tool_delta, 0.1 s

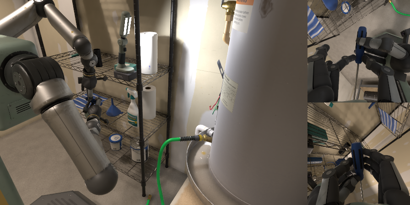R -336 536 984, -20 -8 98, -65 76 -7, 22, tips 0 -21 145, 23 17 147, 0 18 147, -23 19 147. L -356 498 973, -21 96 20, 37 27 -89, 13, tips 0 16 143, 23 -78 145, 0 -14 146, -23 -78 145. Camera 1355, 0 48 88, 100 0 0

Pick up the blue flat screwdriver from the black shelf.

R500500500500500500482t500522490i500489495m500487495r500489496 L500500500500500500488t500477489i500499500m500542470r500499500
